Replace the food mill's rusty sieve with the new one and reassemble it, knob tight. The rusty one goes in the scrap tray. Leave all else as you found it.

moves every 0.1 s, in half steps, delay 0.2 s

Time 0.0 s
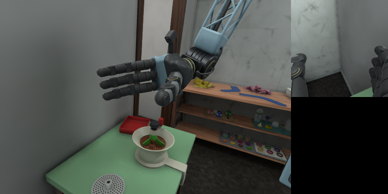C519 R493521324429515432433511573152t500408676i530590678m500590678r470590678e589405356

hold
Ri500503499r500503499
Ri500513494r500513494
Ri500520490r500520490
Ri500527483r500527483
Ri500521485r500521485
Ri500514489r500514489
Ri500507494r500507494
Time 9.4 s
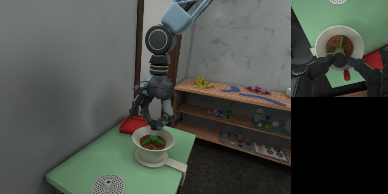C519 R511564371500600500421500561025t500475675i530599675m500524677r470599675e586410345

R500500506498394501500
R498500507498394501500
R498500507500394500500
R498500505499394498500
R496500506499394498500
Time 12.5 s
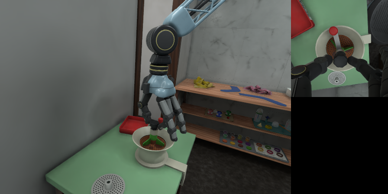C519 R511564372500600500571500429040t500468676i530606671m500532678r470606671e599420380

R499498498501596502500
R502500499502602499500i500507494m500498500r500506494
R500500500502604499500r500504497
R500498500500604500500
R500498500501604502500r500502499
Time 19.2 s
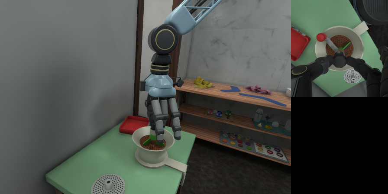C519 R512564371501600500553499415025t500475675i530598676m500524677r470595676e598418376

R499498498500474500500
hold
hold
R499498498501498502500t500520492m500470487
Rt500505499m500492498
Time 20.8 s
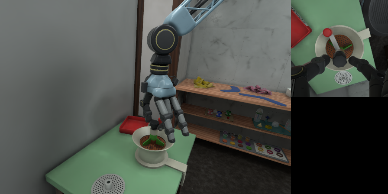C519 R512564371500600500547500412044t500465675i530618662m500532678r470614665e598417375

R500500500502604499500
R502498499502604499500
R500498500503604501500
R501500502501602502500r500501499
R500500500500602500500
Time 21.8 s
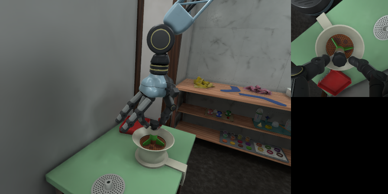C519 R512564371500600500403500475044t500465675i530624657m500532678r470625657e590411353

R502500499502602499500
R500500500502602499500
R500500500500602500500
R500498500501604502500
R500498500503604501500
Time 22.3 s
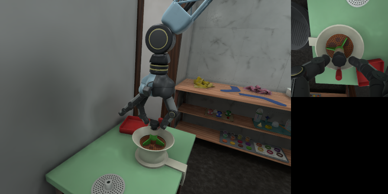C519 R512564372500600500421500561044t500465675i530624657m500532678r470625657e586410344

R500500500502602499500
R500500500500602500500
R500500500500602500500
R500500500502602499500
R500500500502602499500
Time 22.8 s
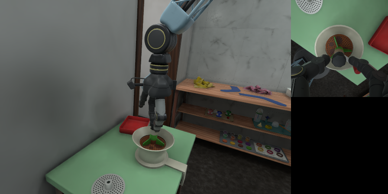C519 R512564372500600499500501600044t500465675i530624657m500532678r470625657e582410335

R500500500502594499500
R500500500500578500500
R500500500500546500500
R500500500502518499500
hold
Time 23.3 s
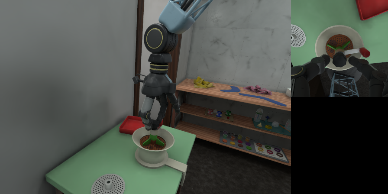C519 R511564372500600499566500575044t500465675i530624657m500532678r470625657e579411328

hold
hold
R501500502t500503500m500497500
Rt500504500m500496500
Rm500496500
Rt500504500m500496500
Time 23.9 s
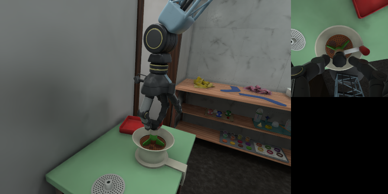C519 R511564372501600500567499574041t500466675i530624657m500531678r470625657e578411327

Rt500504500m500496500
Rt500504500m500496500
Rt500504500m500496500
Rt500500501m500501500
Rt500510497i500498501m500484494r500497503
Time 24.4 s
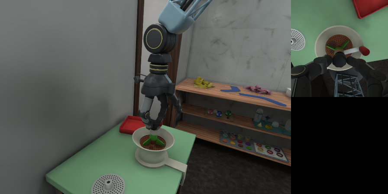C519 R511564372501600500567499575030t500472676i530624657m500525678r470625657e578411327

Rt500521492i500495504m500467485r500494505
Rt500529487i500493506m500456477r500493506
Ri500492506r500492506
R500500500498484501500t500529487i500492506m500457477r500492506
R500500500498456501500i500492506r500492506
R502498499498426501500i500492505r500492505
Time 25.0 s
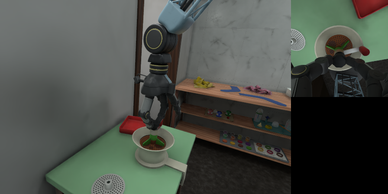C519 R511564372501600500566499575025t500474675i530615665m500523677r470616664e579411328

R502498499500408500500i500492505r500492505
R502498499500400500500i500492505r500492505
R502498499498398501500i500492505r500492505
R503498501498396501500r500492504
R503498501498396501500
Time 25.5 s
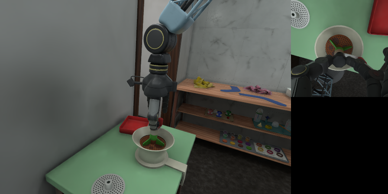C519 R511564371500600501502499600025t500474675i530604672m500523677r470604672e582410335

R503498501497396499500i500499500r500496502
R503498501497398499500r500497501
R503498503499398498500
R503498503500398500500i500498501r500498501
R503498503497396499500
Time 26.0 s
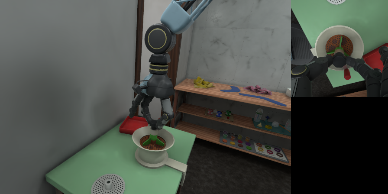C519 R511564371500600500423500563025t500474675i530599675m500523677r470596676e586410344

R501498504497396499500
R501498504497398499500
R501498504500398500500
R500500504499398498500
R500498504499396498500
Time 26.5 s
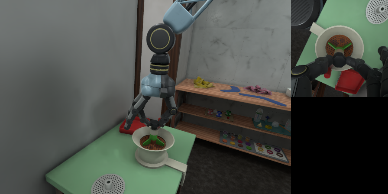C519 R512564371500600500402500479025t500474675i530597676m500523677r470595676e590411353

R500498504499396498500
R500498504500394500500e520512550
R500500504500394500500
R498500505499392498500
R497498503499392498500
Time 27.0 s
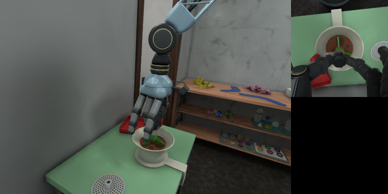C519 R512564371500600500457500410025t500474675i530597676m500523677r470595676e595413365

R497500503500392500500
R498500501500392500500
R498500501500402500500
R496500501500416500500
R497500499500446500500
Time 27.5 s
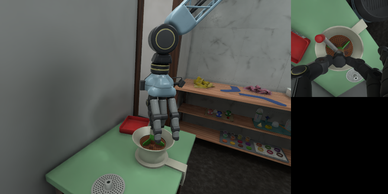C519 R512563371500600500548500412025t500474675i530597676m500523677r470595676e599418377

R497500499500476500500
hold
hold
R497500499500498500500t500525489i500499500m500463482
R497500499500496500500t500511497m500483495
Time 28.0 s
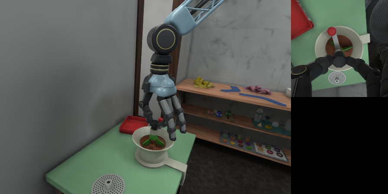C519 R512563371500600500573499432025t500474675i530597676m500523677r470595676e600420380

R497500499500496500500t500499500i500501500m500499500
Ri500501500m500500499
Rt500499500m500500499
R499500498501500502500
Rt500498500m500501500
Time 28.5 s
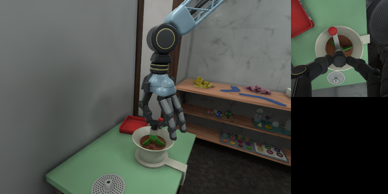C519 R512563371501600500575499434030t500473675i530597676m500525677r470595676e600420381

R499500498500504500500t500494500i500506497m500505500r500507497
R500500500500528500500t500492500i500515491m500507501r500517491
R500500500500556500500t500495500i500520487m500505501r500520488
R502500499500582500500i500518487r500519487
R500500500500596500500i500513490r500513490
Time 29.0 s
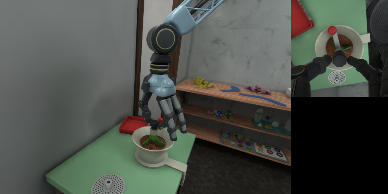C519 R512563371500600500567500426041t500467675i530607671m500531678r470606671e599419378

R501500502502602499500i500508494r500509493
R501498502503604501500i500504496
R500498500503604501500r500503497
R500500500501604502500i500502498
R500500500500604500500i500503497
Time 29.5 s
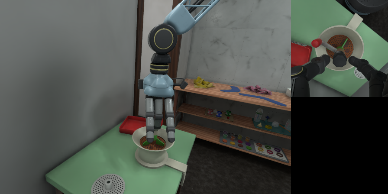C519 R512563371500600500488500401043t500466675i530622659m500532678r470624658e595414366

R500500500500604500500i500503497
R500498500502604499500i500505496
R500500500502604499500i500505496
R500498500500602500500
R500500500501602502500
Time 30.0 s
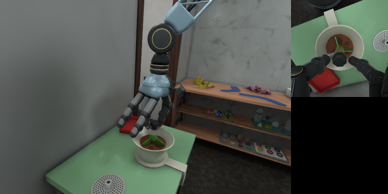C519 R512563371500600500414500449043t500466675i530621660m500532678r470624657e591411356

R501500502503604501500
R500500500502604499500
R500500500500604500500
R500500500500604500500
R500498500503604501500
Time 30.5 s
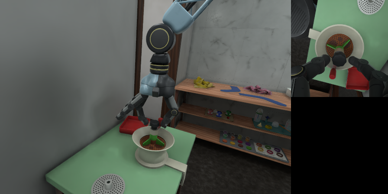C519 R511564372500600500407500537043t500466675i530625657m500532678r470625657e587410346

R499498498502602499500
R500500500500602500500
R500500500500604500500
R500500500503604501500
R499500498502604499500
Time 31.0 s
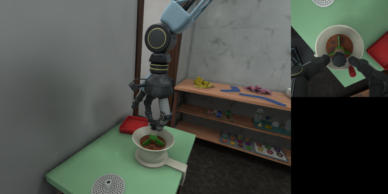C519 R511564372500600499473501596043t500466675i530625657m500532678r470625657e583410338

R500500500502602499500
R501500502502592499500
R500500500502576499500
R500500500500546500500
R501500502500518500500
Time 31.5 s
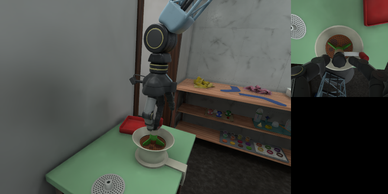C519 R511564372500600500556500583043t500466675i530625657m500532678r470625657e579410329

hold
hold
hold
Rt500502500m500497500
Rt500504500m500495500
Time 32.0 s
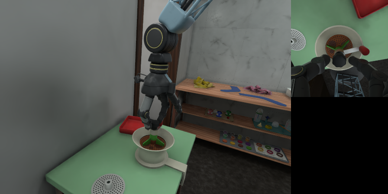C519 R511564372500600500567500574043t500466675i530625657m500532678r470625657e579411328

Rm500495500
R500500500t500504500m500495500
Rt500504500m500495500
Rt500504501m500495500
Rt500504501m500499500
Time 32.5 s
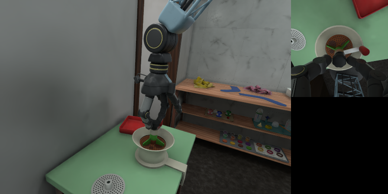C519 R511564372500600500567500575032t500471675i530625657m500526678r470625657e579411328

Rt500499500m500499499
Rt500509497i500498502m500483494r500497503
Rt500521492i500495505m500466485r500494505
Rt500530486i500492506m500454475r500493506
Rt500529487i500492507m500456476r500492506
R499500498500488500500t500529487i500492506m500455476r500492506
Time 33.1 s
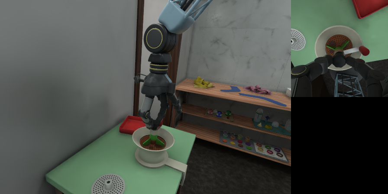C519 R511564372500600500567500575026t500474675i530621660m500523677r470621660e579411328

R500498500500462500500i500492506r500492506
R500498500500432500500i500492505r500492505
R502500499498410501500i500492505r500492505
R502498499498400501500i500492505r500492505
R502498499498396501500i500492504m500456476r500492505
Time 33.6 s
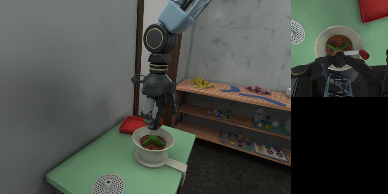C519 R511564372501600500539499592025t500474675i530608669m500523677r470608669e581410332

R502498499498394501500r500492504
R503498501497394499500
R503498501497394499500i500495502r500496502
R503498501497396499500i500495502r500497501
R503498503498396501500
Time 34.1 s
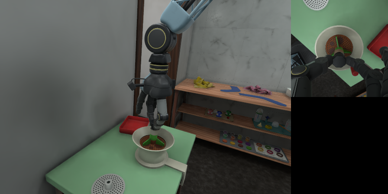C519 R511564371500600500451500587025t500474675i530599674m500522677r470597675e585410341

R503498503498396501500
R503498503499394498500
R501498504499394498500
R501498504499394498500
R501498504497396499500
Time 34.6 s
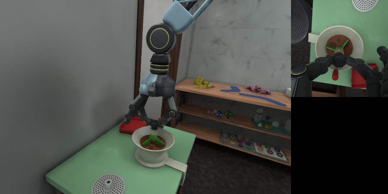C519 R511563371500600500401500513025t500474675i530595676m500522677r470595676e589410350

R500498504499396498500
R500498504499394498500
R500498504499394498500
R500498504499396498500
R500498504500396500500
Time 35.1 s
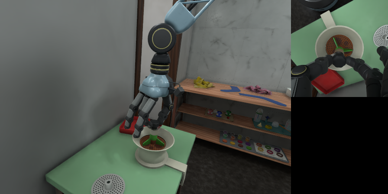C519 R512563371500600500430500429025t500474675i530595676m500522677r470595676e593412360

R497498503500394500500
R497498503499394498500
R496500501499394498500
R496500501500396500500
R496498501500400500500
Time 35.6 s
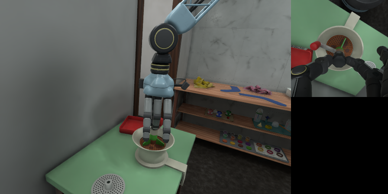C519 R512563371501600499514499401025t500474675i530595676m500523677r470595676e597416372

R497498499500412500500e517522547
R497498499500432500500
R497494499500464500500
R497492499500488500500
hold
